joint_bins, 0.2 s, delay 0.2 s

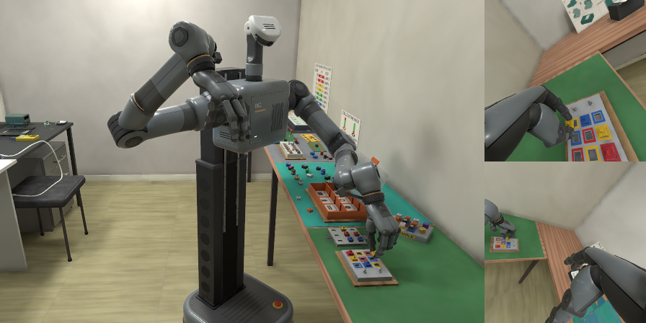R joints -30 76 76 128 98 -98 20, 354 -459 434, 0 0 -100, 100 0 0, 96, tips 17 -13 122, 29 106 123, 6 107 125, -18 107 121. L joints 51 13 -59 78 25 -64 46, 624 -107 61, -1 -1 -100, -91 41 1, 2, tips 17 -33 124, 25 -59 125, 6 -44 68, -13 -41 61. Torso joints 681. Base. Camera 918 -1036 644, -62 71 -34, 74 67 2

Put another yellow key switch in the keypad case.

128 128 128 128 128 128 128 255 128 128 128 128 128 128 128 128 128 128 128 128 128 126 127 124 128 131 128 0 128 128 128 128 128 128 128 128 128 128 128 128 128 128 128 128
